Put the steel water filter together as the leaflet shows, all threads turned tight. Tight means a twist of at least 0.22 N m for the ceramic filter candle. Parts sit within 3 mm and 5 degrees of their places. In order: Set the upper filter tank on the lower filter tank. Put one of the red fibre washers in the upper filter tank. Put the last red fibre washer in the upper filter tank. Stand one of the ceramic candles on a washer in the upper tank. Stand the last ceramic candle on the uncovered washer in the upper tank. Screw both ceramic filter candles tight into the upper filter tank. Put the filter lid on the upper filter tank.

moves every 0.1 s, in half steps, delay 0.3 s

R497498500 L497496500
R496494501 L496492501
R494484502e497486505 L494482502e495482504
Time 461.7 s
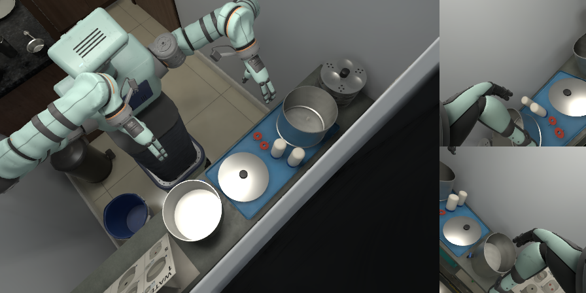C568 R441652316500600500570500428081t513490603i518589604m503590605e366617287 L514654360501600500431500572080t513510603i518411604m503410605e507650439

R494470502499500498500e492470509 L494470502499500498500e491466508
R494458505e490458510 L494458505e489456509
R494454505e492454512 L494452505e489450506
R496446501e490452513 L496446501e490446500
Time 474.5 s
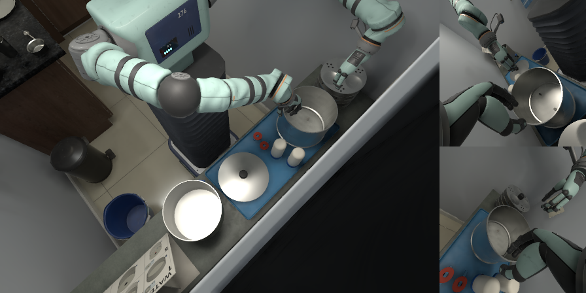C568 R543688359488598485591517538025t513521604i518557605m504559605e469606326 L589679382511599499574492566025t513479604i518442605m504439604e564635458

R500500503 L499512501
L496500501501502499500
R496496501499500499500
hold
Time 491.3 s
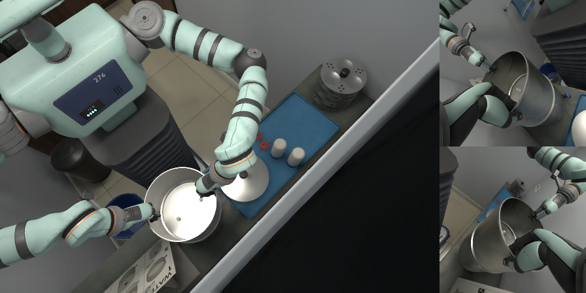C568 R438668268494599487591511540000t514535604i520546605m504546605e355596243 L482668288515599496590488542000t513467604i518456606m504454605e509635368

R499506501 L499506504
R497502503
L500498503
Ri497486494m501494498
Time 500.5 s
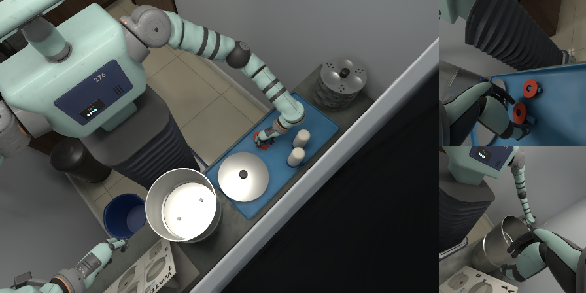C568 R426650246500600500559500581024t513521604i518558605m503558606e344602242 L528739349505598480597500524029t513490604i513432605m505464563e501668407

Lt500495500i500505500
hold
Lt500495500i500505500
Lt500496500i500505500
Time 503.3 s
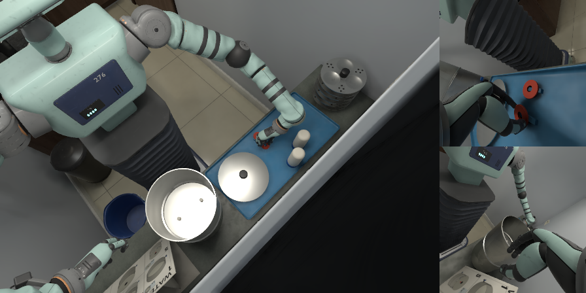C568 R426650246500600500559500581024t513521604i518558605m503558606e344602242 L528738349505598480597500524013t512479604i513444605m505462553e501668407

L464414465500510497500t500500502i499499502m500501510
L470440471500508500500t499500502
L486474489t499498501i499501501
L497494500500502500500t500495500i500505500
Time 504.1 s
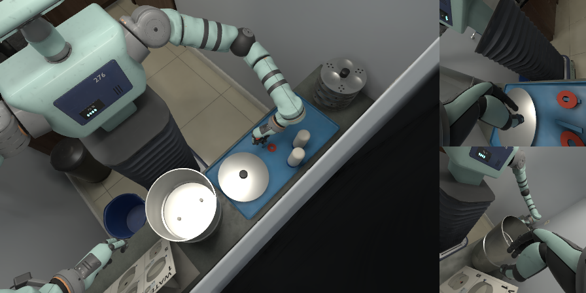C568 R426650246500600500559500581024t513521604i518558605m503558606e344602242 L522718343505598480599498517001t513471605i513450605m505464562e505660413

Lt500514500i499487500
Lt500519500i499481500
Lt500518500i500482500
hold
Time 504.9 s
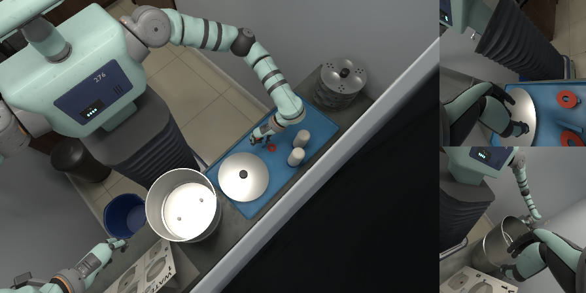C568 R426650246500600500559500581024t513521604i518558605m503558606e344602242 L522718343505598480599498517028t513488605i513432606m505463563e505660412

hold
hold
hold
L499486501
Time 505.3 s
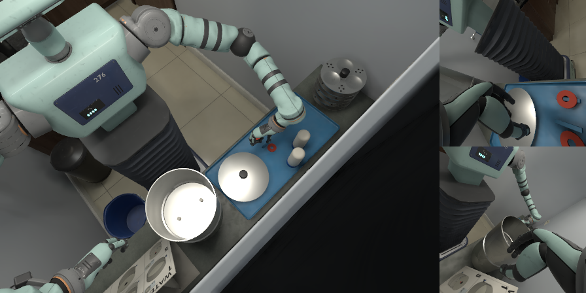C568 R426650246500600500559500581024t513521604i518558605m503558606e344602242 L522718343505598480599498517030t513490605i513431606m505463563e505660412

L499476501
L499466501
L499458501
L499462501
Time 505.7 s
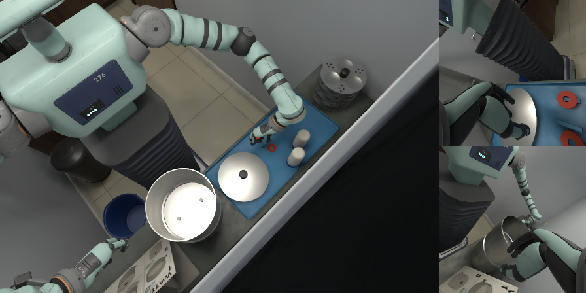C568 R426650246500600500559500581024t513521604i518558605m503558606e344602242 L522716343505598480599498517030t513490605i513431606m505463563e505659413

L497472500
L497484500
hold
L499496501
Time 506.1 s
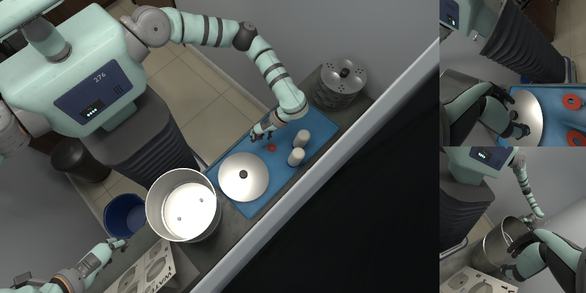C568 R426650246500600500559500581024t513521604i518558605m503558606e344602242 L522709343505598480599498517030t513490605i513431606m505463563e506655414

hold
hold
hold
Lt500501500i500499500
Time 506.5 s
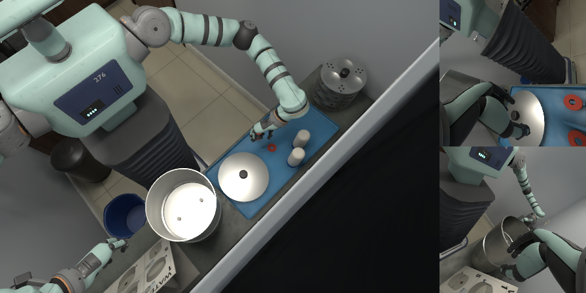C568 R426650246500600500559500581024t513521604i518558605m503558606e344602242 L522708343505598480599498517030t513490605i513431606m505463563e507654415

Lt500505500i501494500m500499509
Lt500512500i502487500m499491527
Lt500517499i504483499m498467540
Lt500516498i504488499m499450533
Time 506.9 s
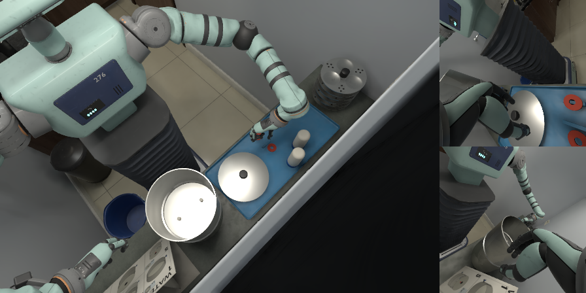C568 R426650246500600500559500581024t513521604i518558605m503558606e344602242 L522708343505598480599498517031t513490605i513431606m505463563e507654415

Li503492499m500461517
Lm500474503
Lm500489499
hold
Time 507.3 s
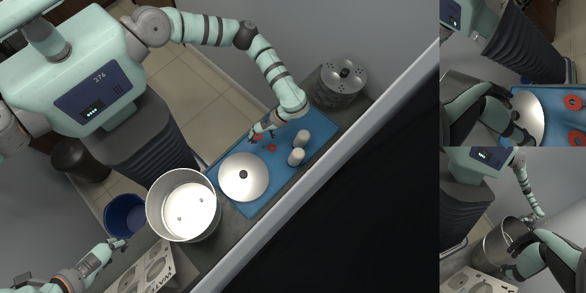C568 R426650246500600500559500581024t513521604i518558605m503558606e344602242 L522708343505598480599498517074t512507604i517414605m503428605e507654415

hold
hold
L501498501501492501500t500491501i500505500m500505500
L506496500501484504500i500510500m500511500
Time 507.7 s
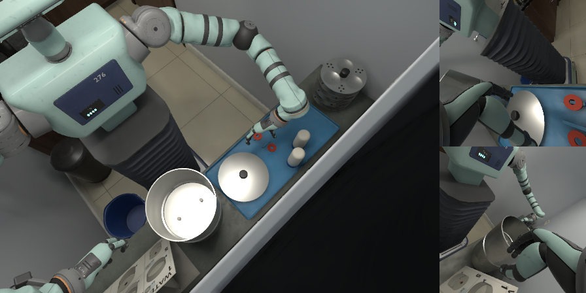C568 R426650246500600500559500581024t513521604i518558605m503558606e344602242 L522708343505598480599498517080t512510603i518413605m504411605e507654415

L511496500502470507500t500492501i500510500m500512500
L516496498503456508500t500494500m500505500
L521494498504444510500t500495500i500500499m500504500
L524494498506436511500i500499500m500502500
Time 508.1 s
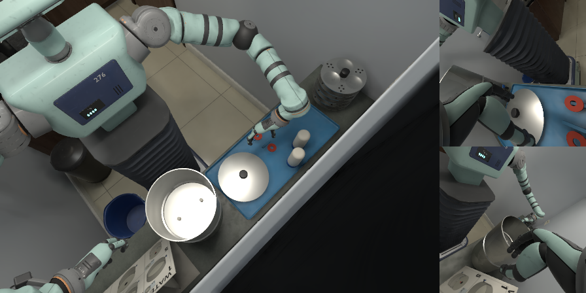C568 R426650246500600500559500581024t513521604i518558605m503558606e344602242 L523707343505598481597500526071t513503604i517421607m504418605e507654415

L525496497506434511500t500492500i500504500m500504500
L525496497506432508500t500499500i500501500m500501500
L527494498506432508500
L525494497506432508500
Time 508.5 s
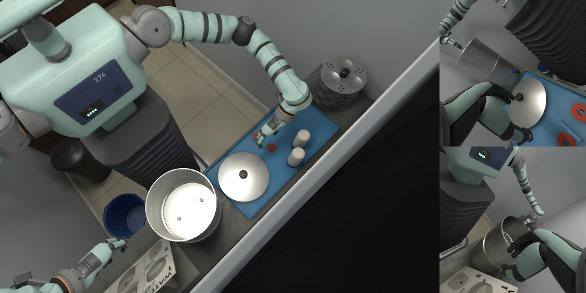C568 R426650246500600500559500581024t513521604i518558605m503558606e344602242 L528707342503599488576506565061t513497604i518423605m504423605e506654419

L525494497507432507500
L525496497507434504500
L523494497506440503500
L517494497506450503500
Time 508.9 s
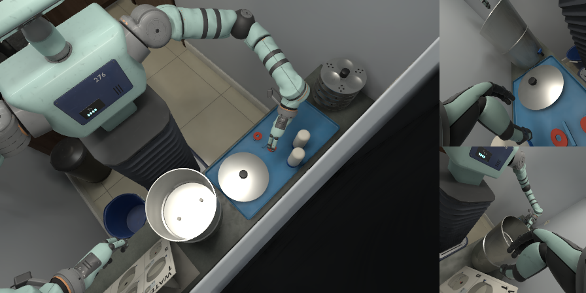C568 R426650246500600500559500581024t513521604i518558605m503558606e344602242 L534707342501600494533505594059t513496604i518425605m504424605e505652424

L513496498504464501500
L508496500503476500500
hold
hold
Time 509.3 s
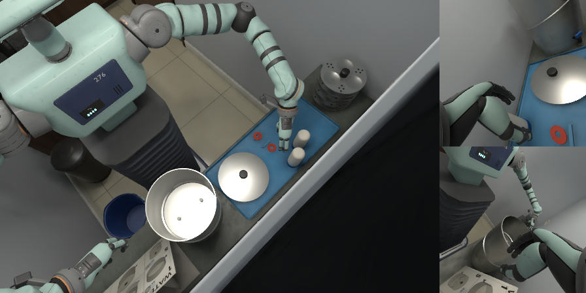C568 R426650246500600500559500581024t513521604i518558605m503558606e344602242 L539706341500600499492501600059t513496604i518425605m504424605e505648427

hold
L503496503500492500500
L510498504500484500500
L517498508500470500500
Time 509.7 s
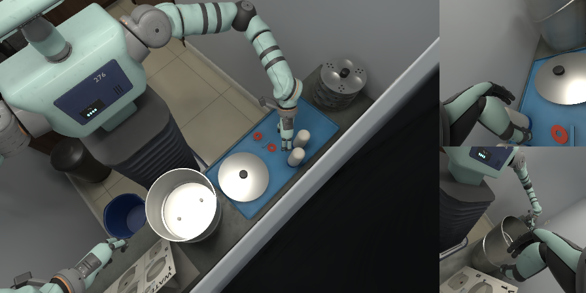C568 R426650246500600500559500581024t513521604i518558605m503558606e344602242 L540706341500600500485500599059t513496604i518425605m504424605e505647427

L526496511500458500500
L533496515500448500500
L537496516500440500500
L540496516500436497500
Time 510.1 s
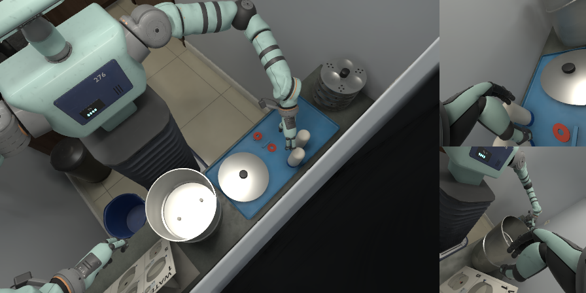C568 R426650246500600500559500581024t513521604i518558605m503558606e344602242 L543706342500600500468500595059t513496604i518425605m504424605e505646428

L541496515500434497500
L541498515500434500500
L540498516500436500500
L536496515501442499500
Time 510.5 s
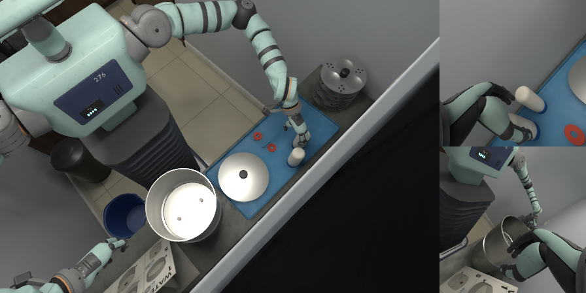C568 R426650246500600500559500581024t513521604i518558605m503558606e344602242 L552706345500600500430500571059t513497604i518425605m504424605e505645428

L530496512501452499500
L519496510501466499500
L510498507501478499500
hold
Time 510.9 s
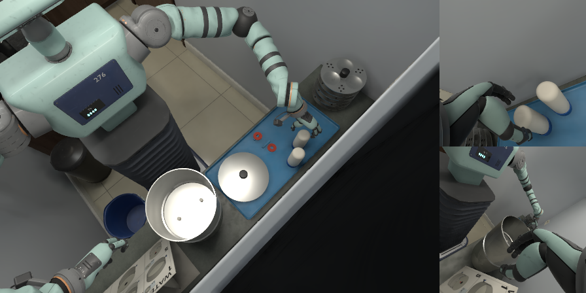C568 R426650246500600500559500581024t513521604i518558605m503558606e344602242 L561706348500600500406500533059t513497604i518425605m504424605e506649423

L499496501500496500500
L499496501
hold
L497498500
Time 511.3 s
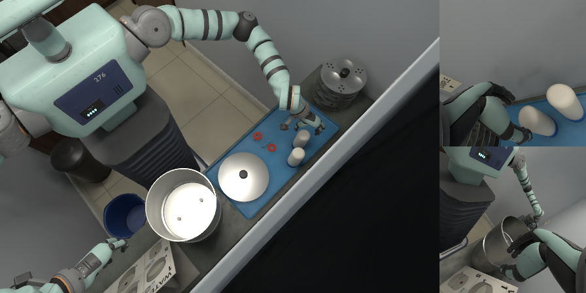C568 R426650246500600500559500581024t513521604i518558605m503558606e344602242 L563706349500600500402500519059t513497604i518425605m504424605e507651420

L497506500
L497516500
L500528500
L499536499
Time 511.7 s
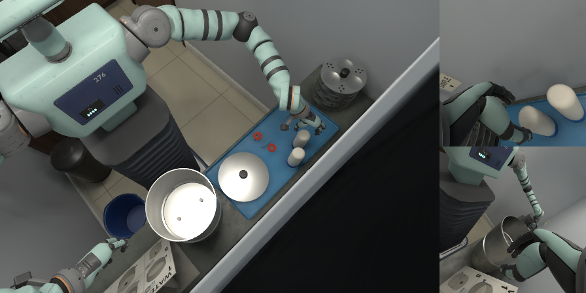C568 R426650246500600500559500581024t513521604i518558605m503558606e344602242 L563706349500600500402500519059t513497604i518425605m504424605e507651420

L497538500
L499534501
L497524500
L499512501
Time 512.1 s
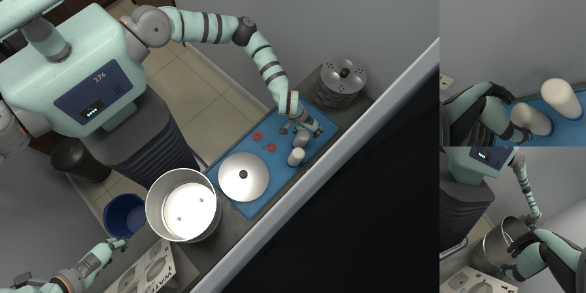C568 R426650246500600500559500581024t513521604i518558605m503558606e344602242 L563714349500600500402500519059t513497604i518425605m504424605e506654419

hold
hold
L497496500
hold
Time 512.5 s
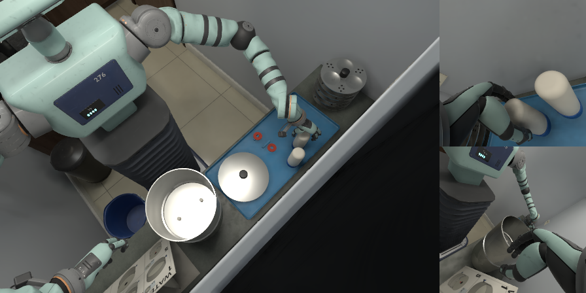C568 R426650246500600500559500581024t513521604i518558605m503558606e344602242 L564719349500600500402500519059t513497604i518425605m504424605e505657417

hold
hold
Lt500495500i500505500m500505500
hold
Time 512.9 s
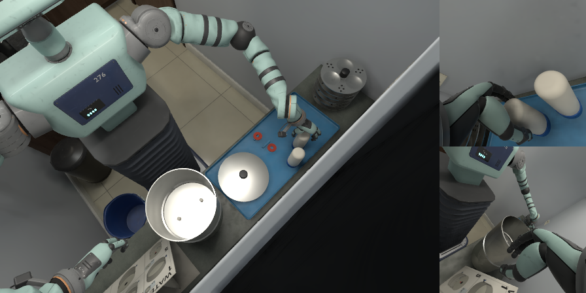C568 R426650246500600500559500581024t513521604i518558605m503558606e344602242 L563719349500600500402500519059t513497604i518425605m504424605e505657417

Lt500495500i500505500m500505500
Lt500495500i500505500m500505500
Lt500495500i500505500m500505500
Li500505500m500505500
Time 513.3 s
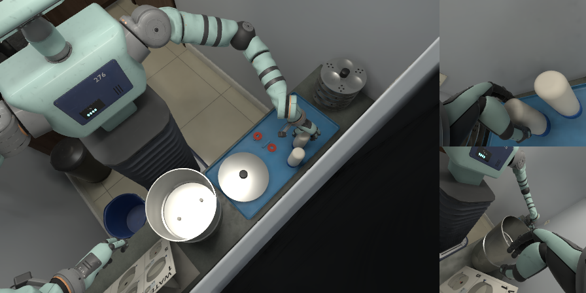C568 R426650246500600500559500581024t513521604i518558605m503558606e344602242 L563719349500600500402500519052t513493604i518429605m504428605e505657417

Lt500501500i500505500m500505500
Li501500500m500502500
Lt500492499i500504499
Lt501482498i500508499m500503499
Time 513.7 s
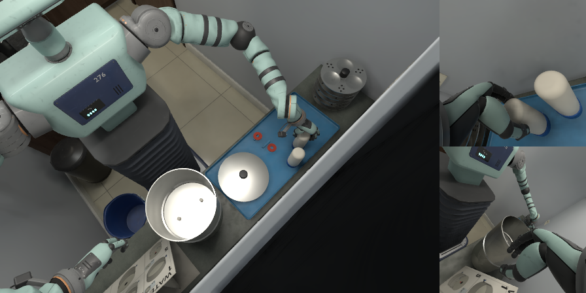C568 R426650246500600500559500581024t513521604i518558605m503558606e344602242 L563719349500600500402500519044t513490604i518433605m504433605e505657417

Lt502477496i499512498m500505499
Li499512498m500506498
Lt502479496i499515497m500509498
Lt501479496
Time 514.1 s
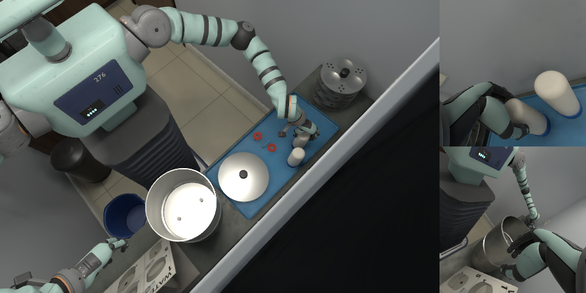C568 R426650246500600500559500581024t513521604i518558605m503558606e344602242 L563719349500600500402500519041t513488604i518434605m504434605e505657417

hold
hold
L499486501
L497472503
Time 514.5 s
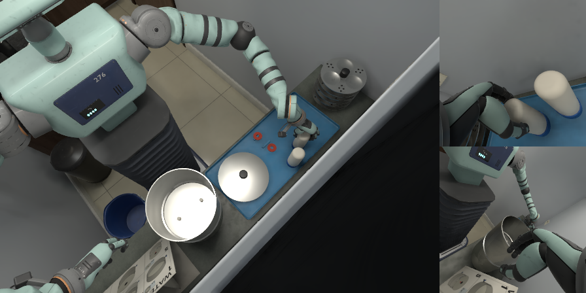C568 R426650246500600500559500581024t513521604i518558605m503558606e344602242 L563719349500600500402500519040t513488604i517435605m503434605e505657417

L494456509
L495444517
L493454521
L493476524
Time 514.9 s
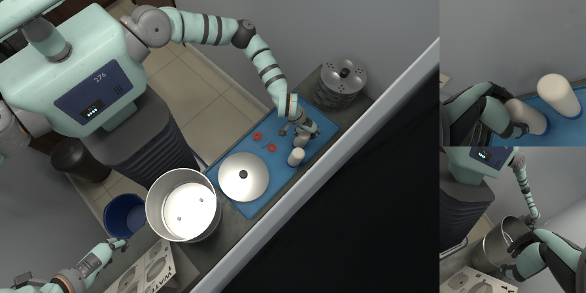C568 R426650246500600500559500581024t513521604i518558605m503558606e344602242 L563715349500600500402500519040t513488604i517435605m503435605e505656418

L495506520
L496530513
L497538506
L497534503
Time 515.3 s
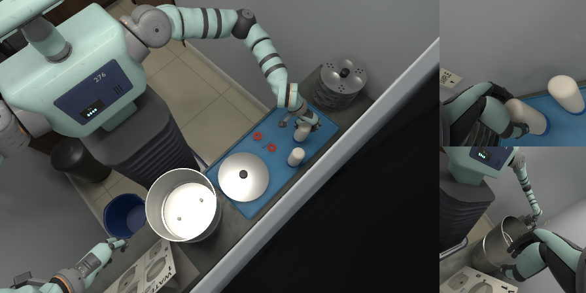C568 R426650246500600500559500581024t513521604i518558605m503558606e344602242 L562709354500600500402500519040t513488604i517435605m503435605e505651423

L496524501
L496512501
L497504500
L499500501
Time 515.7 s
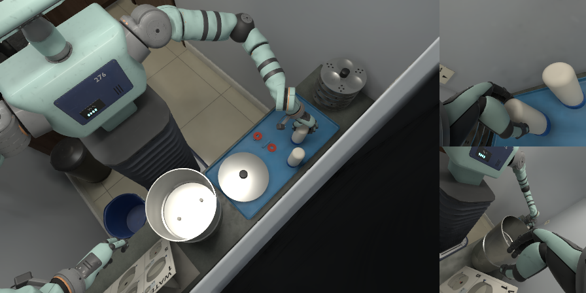C568 R426650246500600500559500581024t513521604i518558605m503558606e344602242 L562717355500600500402500519040t513488604i517435605m503435605e504655423

hold
hold
L497498500t501484498i500510499m500506499
Lt500494500i500504500m500502500
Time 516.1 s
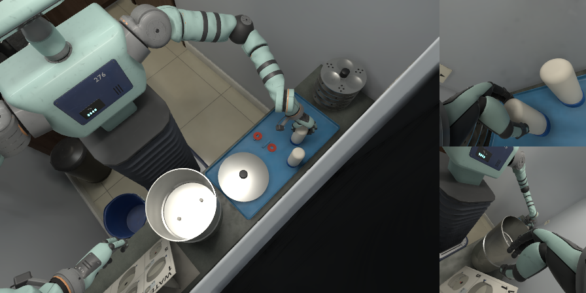C568 R426650246500600500559500581024t513521604i518558605m503558606e344602242 L562719355500600500402500519040t513488604i517435605m503435605e504656423

Lt500501500i500499500m500499500
Lt500501500i500499500m500499500
Lt500502500i500498500m500498500
L499498501t500502500i500498500m500498500
